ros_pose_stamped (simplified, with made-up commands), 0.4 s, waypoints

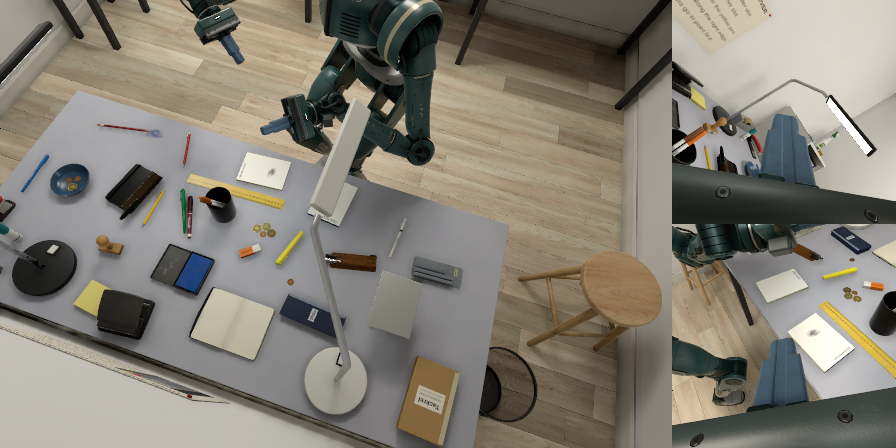R 419 -60 283, -4 84 -55, 98 14 13, 0. L 498 181 283, 98 -6 18, -18 -67 72, 0. Base. Camera 801 755 1111, -30 -29 -91, -77 63 5
right_pose: {position: {x: 0.4195, y: -0.0598, z: 0.2825}, orientation: {x: -0.553, y: -0.684, z: -0.354, w: 0.319}}
right_gripper: {position: 0.0000}
left_pose: {position: {x: 0.4984, y: 0.1810, z: 0.2827}, orientation: {x: 0.592, y: 0.239, z: 0.695, w: 0.330}}
left_gripper: {position: 0.0000}
base: {forward: 0.0000, left: 0.0000, turn_left: 0.000}

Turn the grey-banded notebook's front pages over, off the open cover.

right_pose: {position: {x: 0.4195, y: -0.0600, z: 0.2826}, orientation: {x: -0.553, y: -0.683, z: -0.354, w: 0.320}}
left_pose: {position: {x: 0.5035, y: 0.1686, z: 0.2078}, orientation: {x: 0.740, y: 0.246, z: 0.600, w: 0.179}}
